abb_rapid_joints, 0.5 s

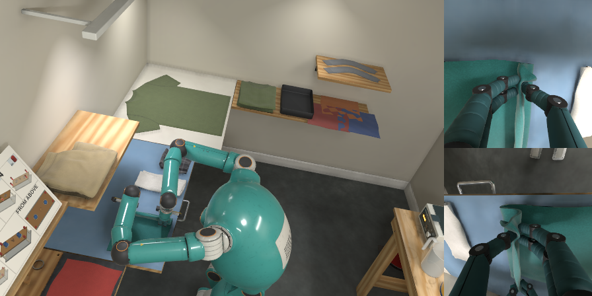R joints 118 24 -84 110 87 -99 9, 366 25 857, 19 -27 -95, -19 94 -30, 0, tips 0 -10 146, 12 8 146, -12 6 147. L joints 96 54 -66 106 -106 73 -4, 545 59 857, 26 -24 -93, 18 -94 29, 0, tips 0 10 146, 12 -5 146, -12 -7 146. Torso joints 402. Base. Camera -113 1119 2351, 17 -75 -64, -94 -33 13
T_ROB_R: MoveAbsJ [117.9,24.0,-83.7,110.4,86.6,-98.5,8.9], vmax, fine, tool0;
T_ROB_R: g_MoveTo 0.0;
T_ROB_R: Set_thumb [0.0,-9.6,145.8];
T_ROB_R: Set_index [11.5,7.7,145.8];
T_ROB_R: Set_middle [-11.5,6.4,146.7];
T_ROB_L: MoveAbsJ [96.0,54.3,-66.2,105.7,-105.5,73.1,-4.1], vmax, fine, tool0;
T_ROB_L: g_MoveTo 0.0;
T_ROB_L: Set_thumb [0.0,10.2,145.8];
T_ROB_L: Set_index [11.5,-5.2,145.6];
T_ROB_L: Set_middle [-11.5,-6.6,145.5];
Set_torso [402.2];
Set_base [0.0,0.0,0.0];

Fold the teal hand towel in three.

T_ROB_R: MoveAbsJ [118.0,22.0,-84.1,108.5,86.7,-99.1,8.8], vmax, fine, tool0;
T_ROB_R: Set_thumb [0.0,6.5,138.2];
T_ROB_R: Set_index [11.5,-2.7,141.5];
T_ROB_R: Set_middle [-11.5,-6.2,141.7];
T_ROB_L: MoveAbsJ [94.9,55.4,-65.6,105.8,-104.8,72.0,-5.3], vmax, fine, tool0;
T_ROB_L: Set_thumb [0.0,-5.9,137.5];
T_ROB_L: Set_index [11.5,6.3,140.8];
T_ROB_L: Set_middle [-11.5,3.6,141.0];
Set_base [-0.2,0.1,0.0];
